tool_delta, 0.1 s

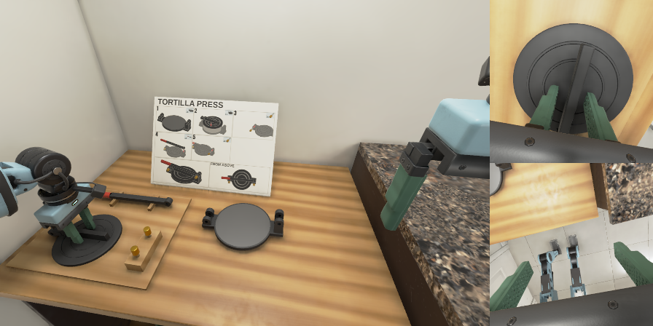R 215 182 156, 1 100 1, 99 0 -17, 110. L -419 480 384, 0 100 -1, -14 -1 -99, 36. Base. Head 8 34. Camera 1312, 0 56 83, 100 0 0

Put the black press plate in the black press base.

R500500500 L500500500500500500464
